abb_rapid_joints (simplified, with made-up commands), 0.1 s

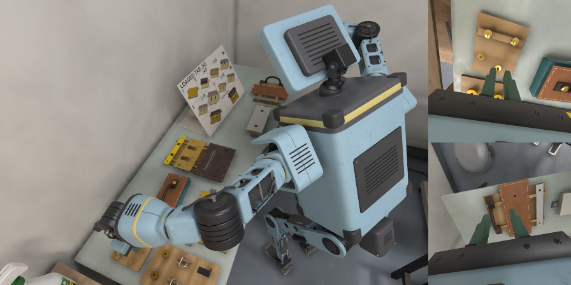R joints 147 43 -116 86 -70 85 0, 572 -298 145, -1 0 -100, -60 80 0, 38. L joints 75 121 -77 85 116 -66 -4, 180 752 58, 0 0 -100, 58 -82 0, 16. Torso joints 354. Base. Camera -219 667 877, 58 -34 -74, -55 -83 -4
T_ROB_R: MoveAbsJ [147.3,43.4,-115.7,85.8,-70.3,85.4,0.4], v10, fine, tool0;
T_ROB_R: g_MoveTo 38.4;
T_ROB_L: MoveAbsJ [74.9,121.5,-76.5,85.4,116.4,-66.5,-3.7], v10, fine, tool0;
T_ROB_L: g_MoveTo 15.8;
Set_torso [354.3];
Set_base [0.0,0.0,0.0];

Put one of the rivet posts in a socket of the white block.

T_ROB_R: MoveAbsJ [147.3,43.4,-115.8,86.0,-70.4,85.4,0.8], v10, fine, tool0;
Set_base [-0.1,-0.3,0.0];
